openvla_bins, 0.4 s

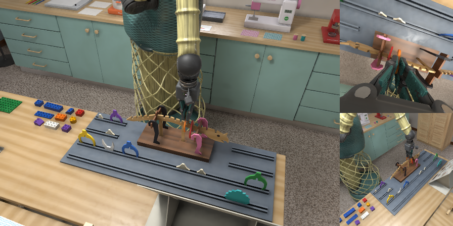R 68 2 1126, 1 75 67, -95 -20 24, 6. Base. Camera 935, -1 -75 -66

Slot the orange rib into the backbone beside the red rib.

128 131 131 128 128 128 0 128 128 128
